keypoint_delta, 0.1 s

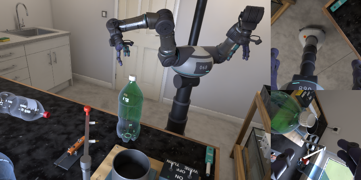R -28 237 740, 32 58 -75, 35 -81 -48, 52, tips 0 -32 96, 8 31 97, -8 31 97. L 450 199 760, 0 100 0, -93 0 -37, 83, tips 0 50 96, 8 -49 97, -8 -49 97. Camera 615, 4 45 89, 100 -8 0

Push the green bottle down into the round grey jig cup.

R505506499515491493483476484i500501500m500501500 L500500500
